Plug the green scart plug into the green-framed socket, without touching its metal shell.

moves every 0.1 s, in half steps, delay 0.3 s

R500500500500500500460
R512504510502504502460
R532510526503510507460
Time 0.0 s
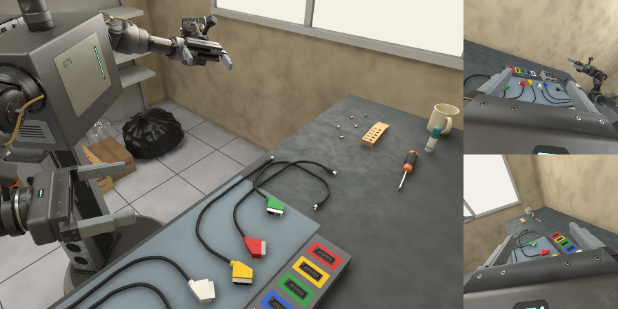C538 R455582336592512538538500407110e352621313 L480582462530507405410470469110e451613578

R556518547504516511500
R575524565504522513460
R575526567504522513460e550422459
R559522556504518511464e544412461
R543518543504514509500e542420469
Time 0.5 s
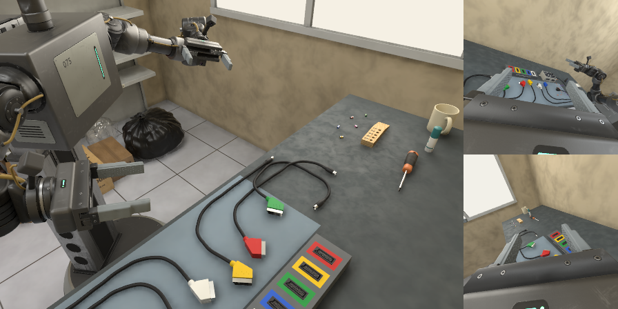C538 R462584342594516531531503405074e355618311 L480582462530507405410470469110e451613578

R538516538505514507500e553430477
R538516536502514509500e570446483
R537516533502512509500
R535514533502510509500
R533516533503510507500
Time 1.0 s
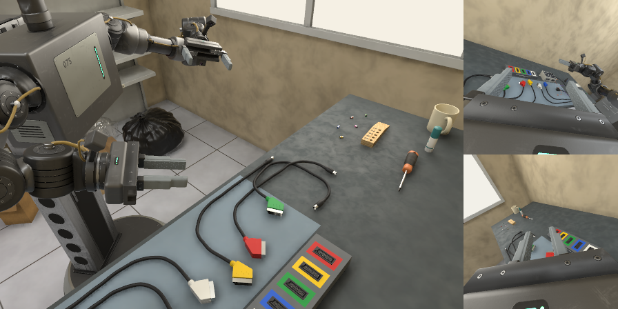C538 R475589354596523518516509402034e367600302 L480582462530507405410470469110e451613578

R535514533503510507500
R534518535502510509500
R536518537502512509500
R535518539502512509500e617472540
R537516540502512509500e606442534
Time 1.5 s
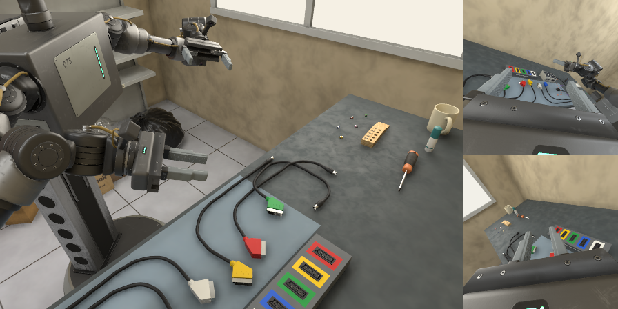C538 R484593362595529510507512401034e389597304 L480582462530507405410470469110e451613578

R537516540502512509500e592406529
R536520537502512511500e582382532
R532522536502512511500e578370539
R532522535502512511500e578372553
R535524539502514511500e580374574
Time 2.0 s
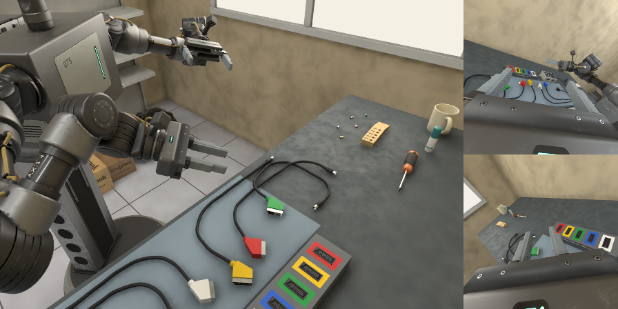C538 R493597372594535502496514401034e414588312 L480582462530507405410470469110e451613578

R545536553503516515500e594374609
R557544566503522519500e604384641
R563552575504526523500e601404669
R563558579504528523500e584430670
R556566580505528525500e566450669
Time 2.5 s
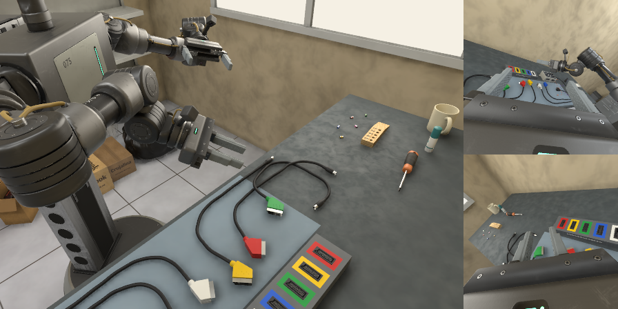C538 R502604383590544492484516403034e434558327 L480582462530507405410470469110e451613578

R550572579505528525500e553470664
R543580577505528527500e544500655
R537590574505528529500e541538638
R524600568504528531500e535562618
R510610555504528533500e527570615
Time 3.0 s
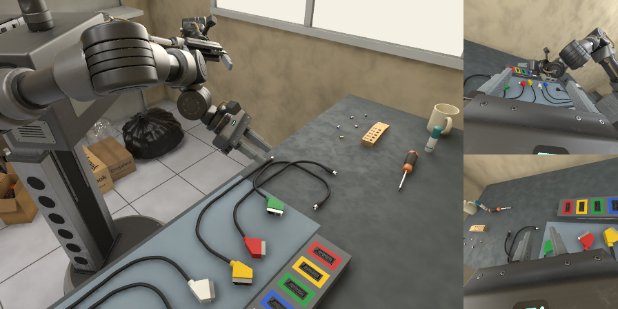C538 R516617399578558476462514409034e453541367 L480582462530507405410470469110e451613578

R491616537502528533500e518576597
R476614520500526531500e513582574
R471592505500520522500
R474564497499512516500
R485532493499506508500
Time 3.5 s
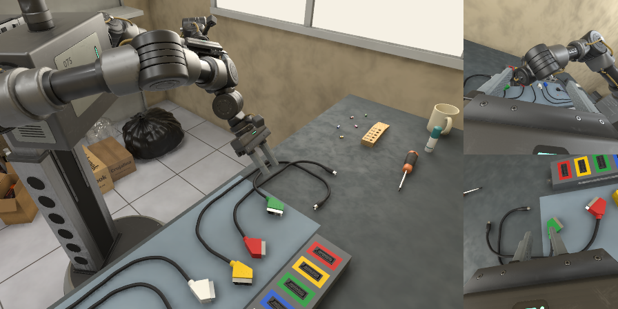C538 R521643414550577460436501423034e460554397 L480582462530507405410470469110e451613578

hold
R498502500
hold
hold
R503512494501500504500
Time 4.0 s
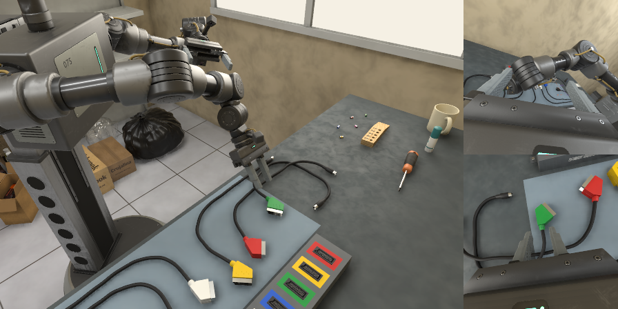C538 R517655414539581456431495428034e461565404 L480582462530507405410470469110e451613578

R506526489504500511500
R508538487504502513500
R508540487504502511500
R508542489501500506500
R506538489
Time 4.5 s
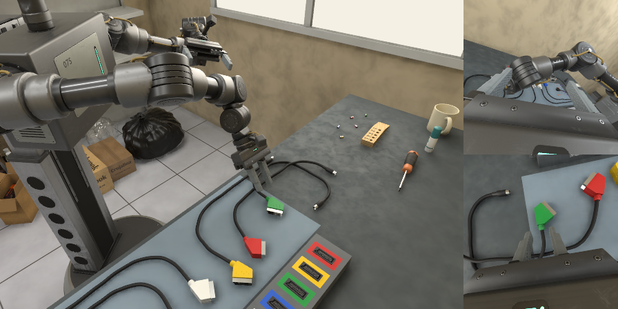C538 R517658413536583457431493428034e462567403 L480582462530507405410470469110e451613578

R505530493
R503522494
hold
hold
R500502500
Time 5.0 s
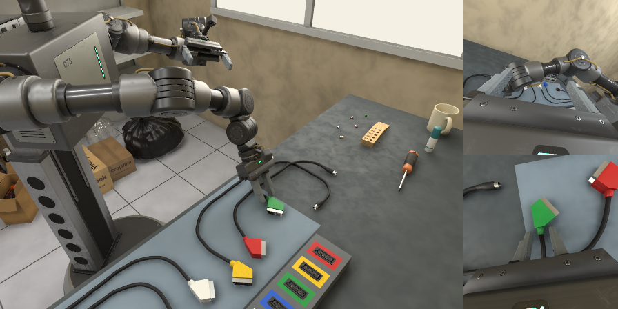C538 R519667410532585457431490428034e462574404 L480582462530507405410470469110e451613578

R500502500500500502466
hold
hold
R500502498500500500500
hold
hold
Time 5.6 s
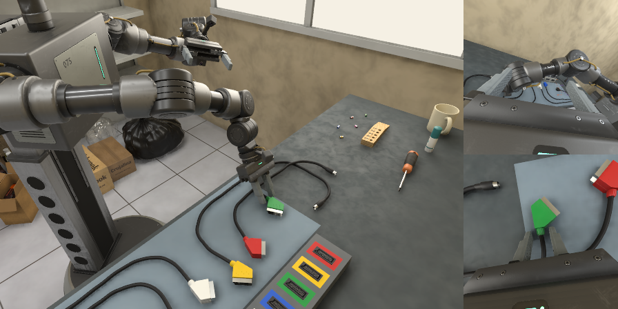C538 R519668410532585458431490428031e462575404 L480582462530507405410470469110e451613578

R498500500
hold
hold
hold
R507488507503502494500
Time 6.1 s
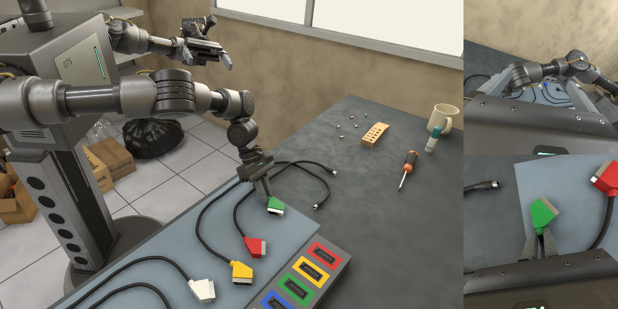C538 R519668410532585458431490428013e462575404 L480582462530507405410470469110e451613578

R517474515507504487500
R532462526512506478500
R542460536518508469500
R547462541521510465500
R547466541521510463500e504498491
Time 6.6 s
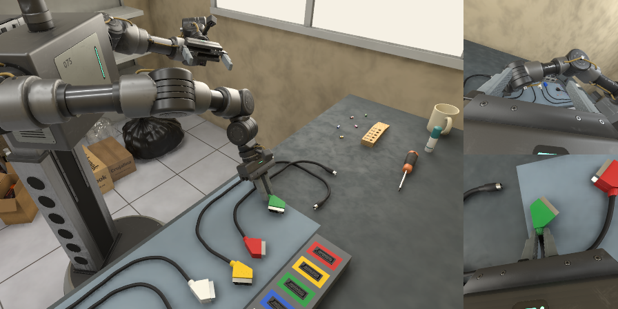C538 R520666411535584459430494429013e462574404 L480582462530507405410470469110e451613578

R548468539519510463500e501504494
R548470537521510463500
R548470537521510463500
R546468535521510463500
R545470533523510466500
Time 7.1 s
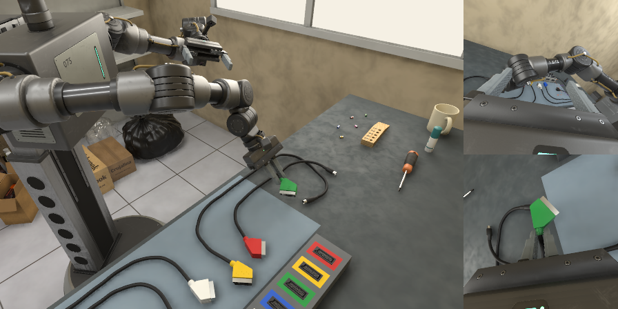C538 R531657420554578468427524436013e462572402 L480582462530507405410470469110e451613578

R545470531523510466500
R544468525525510466500
R539468520527508466500
R532466504530506471500
R522468490531504477500
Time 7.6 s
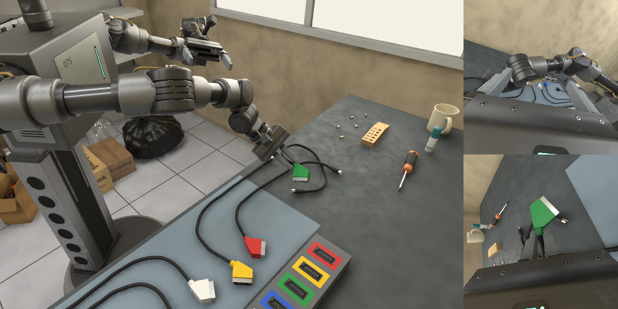C538 R543650429572564475433555450013e462573402 L480582462530507405410470469110e451613578

R513476486523502488500
hold
hold
hold
R500498502
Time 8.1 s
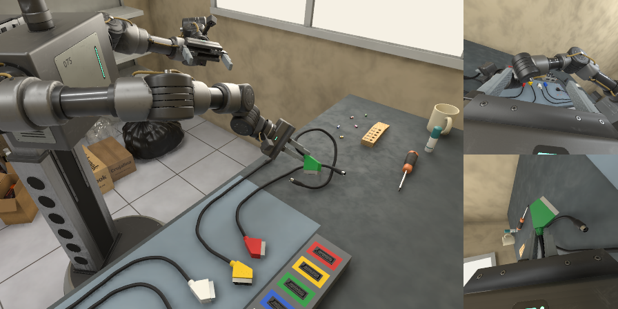C538 R550643430583553484445577469013e462573394 L480582462530507405410470469110e451613578

hold
hold
hold
R500498500
hold
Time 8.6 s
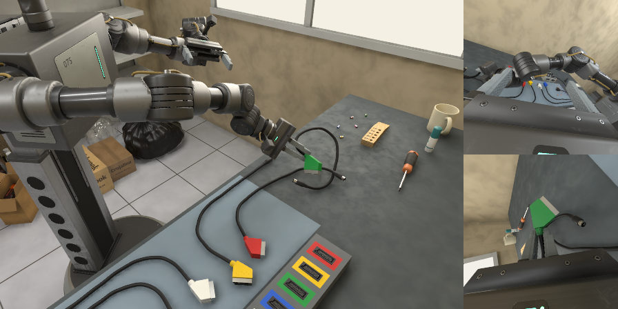C538 R550642430583553485445578469013e462572394 L480582462530507405410470469110e451613578

R498498498500500498500
hold
hold
hold
hold
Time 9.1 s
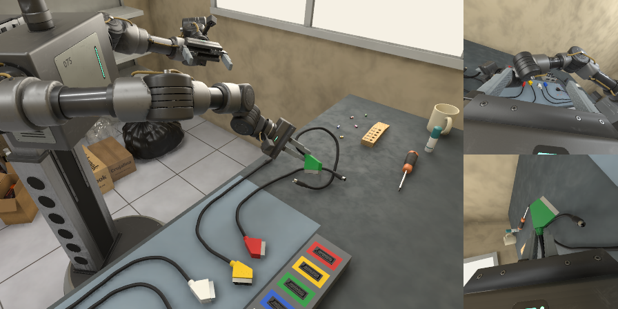C538 R550642430584553485445578469013e462572394 L480582462530507405410470469110e451613578

hold
hold
hold
hold
hold
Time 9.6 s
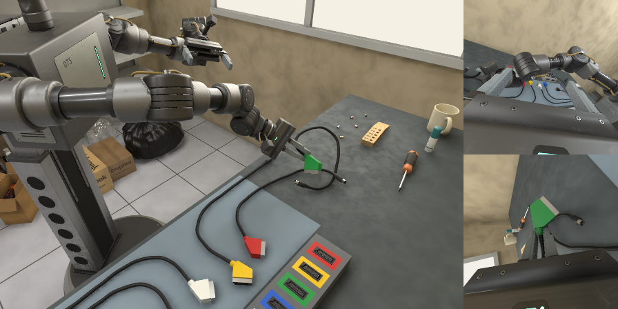C538 R549642430584553485445578469013e462572393 L480582462530507405410470469110e451613578

hold
hold
hold
hold
hold
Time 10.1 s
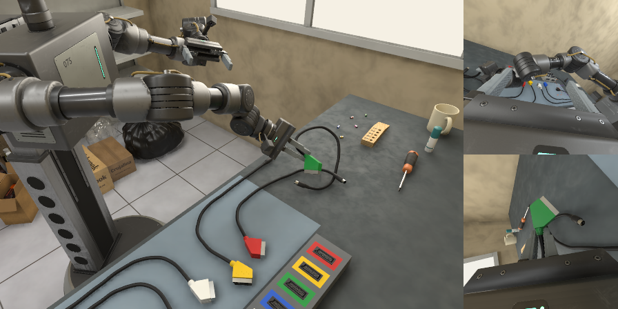C538 R549642430584553485445578469013e462572393 L480582462530507405410470469110e451613578

hold
hold
hold
hold
hold
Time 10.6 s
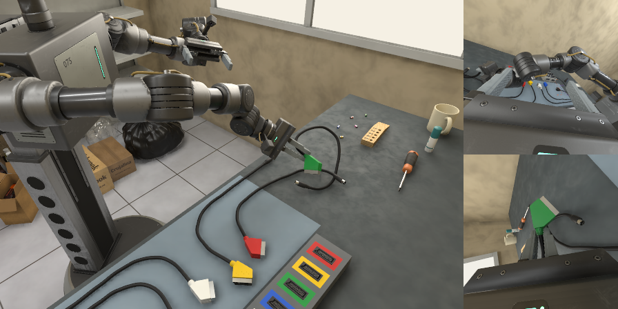C538 R549642430584553485445578469013e462572394 L480582462530507405410470469110e451613578

hold
hold
hold
hold
hold
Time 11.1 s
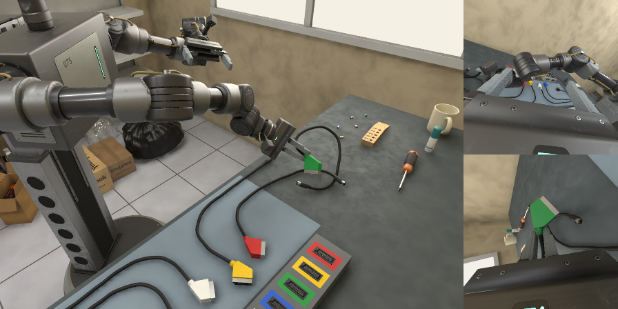C538 R549642430584553485445578469013e462572394 L480582462530507405410470469110e451613578

hold
hold
hold
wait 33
R510476490498492498500
R520450479499484494500e499454461
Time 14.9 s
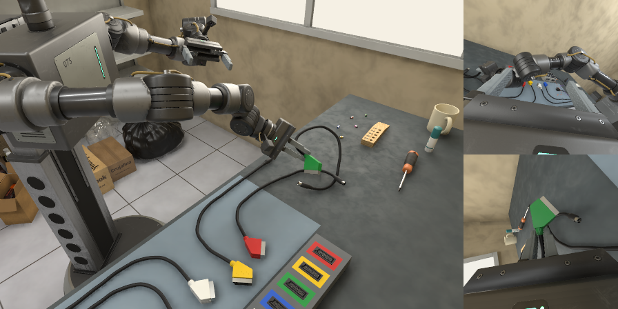C538 R549642430584553485445578469013e462572393 L480582462530507405410470469110e451613578

R530420461500478490500
R532408451502474490500
R533402441502472490500e477446394
R531404434504472489500
R523416421506476489500e465474384
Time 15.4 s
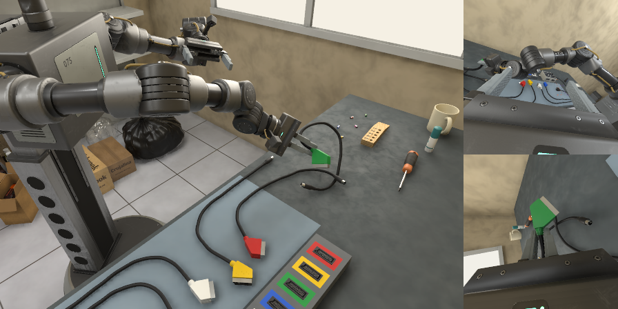C538 R554632425587549493452580463013e462565387 L480582462530507405410470469110e451613578

R513428409512482490500e459486382
R493460397519492495500e455504382
R476486390527500497500e449516383
R462514389529504499500e445526390
R457528392526506501500e443532400
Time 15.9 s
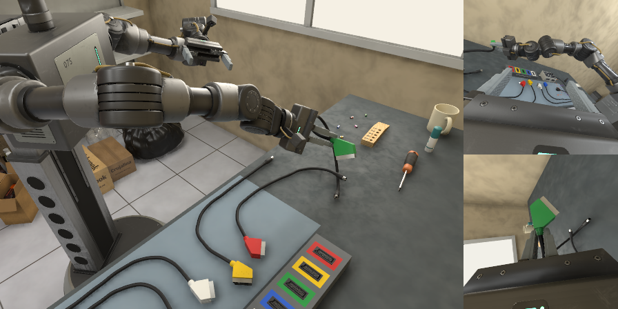C538 R559612407590542512466585460013e455555362 L480582462530507405410470469110e451613578

R454538398524504502500e444536410
R452544399524506502500e439540415
R447546401524506500500e435542421
R447550405524506500500e436546429
R446550407524506500500e431552432
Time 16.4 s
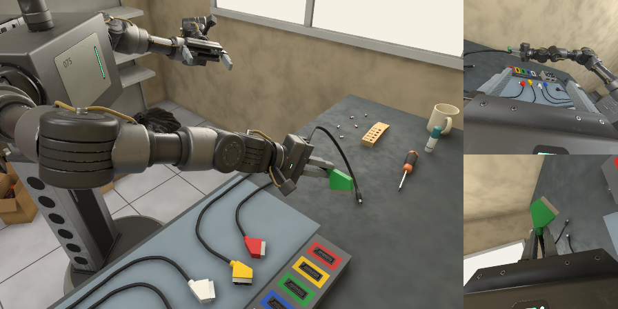C538 R550617381590540518464591480013e442561336 L480582462530507405410470469110e451613578

R446554410526506503500e428560438 Le500498500
R443556412528508501500
R442560416532508502500
R445562427534510502500
R448558439536510505500
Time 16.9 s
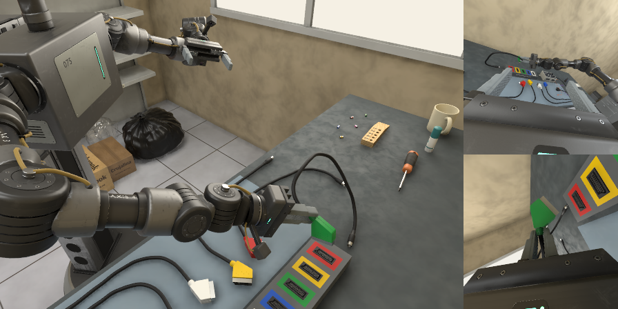C538 R537629358590537521462592501013e426572319 L480582462530507405410470469110e451613578

R460546462530508504500
R475528481522506502500
R489512496512504500500
hold
hold
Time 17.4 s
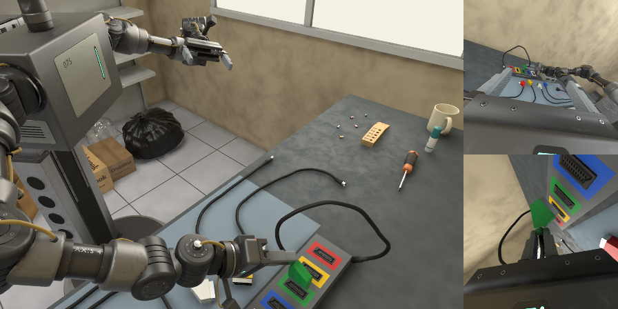C538 R525643343591534524460587528013e412584310 L480582462530507405410470469110e451613578

R500500500
hold
hold
hold
hold
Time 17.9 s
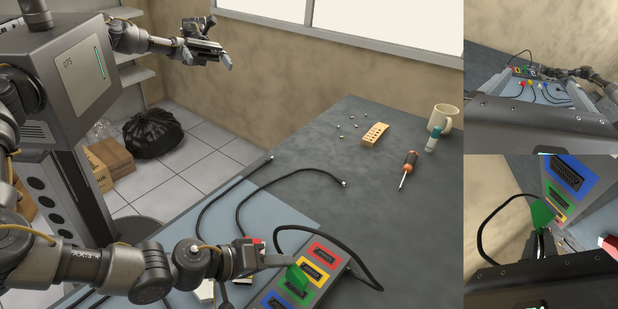C538 R524644343591533523460586532013e411585310 L480582462530507405410470469110e451613578

hold
hold
hold
hold
hold
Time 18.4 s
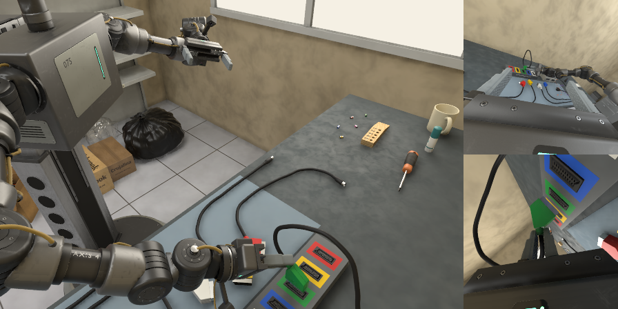C538 R524644343591533523460586532013e411585310 L480582462530507405410470469110e451613578

hold
hold
hold
hold
hold
